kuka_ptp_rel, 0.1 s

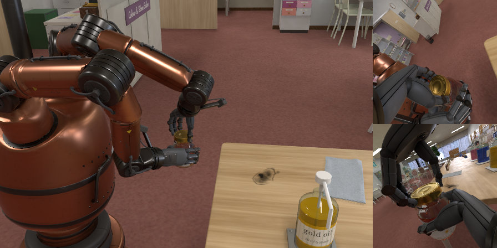R joints 11 69 1 122 -44 -68 53, 448 16 71, 13 93 -33, 99 -13 -1, 64, tips 12 0 105, 17 81 106, 3 73 106, -11 76 103. L joints -56 86 -61 72 26 88 136, 450 5 127, 0 -1 -100, 64 -77 0, 50, tips 13 -10 105, 18 -73 105, 3 -73 105, -10 -68 102. Torso joints 207. Camera 635 -971 664, -16 88 -45, 99 16 -3

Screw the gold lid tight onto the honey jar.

R: GRIP(49.3)
L: PTP_REL {A1 -0.60, A2 -0.15, A3 0.08, A4 0.74, A5 -0.63, A6 -1.06, A7 -1.25}
L: GRIP(35.6)
